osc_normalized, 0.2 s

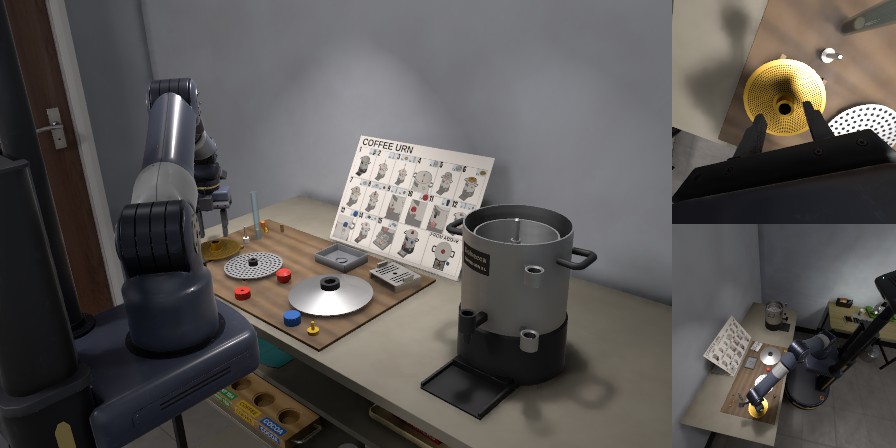R 451 487 846, 0 0 -100, 71 -70 0, 52. Base. Camera -342 -832 1460, 64 67 -38, 71 -70 -6

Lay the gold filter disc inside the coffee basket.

[0.000, 0.000, 0.000, 0.000, 0.000, 0.000, 0.06, 0.000, 0.000, 0.000]
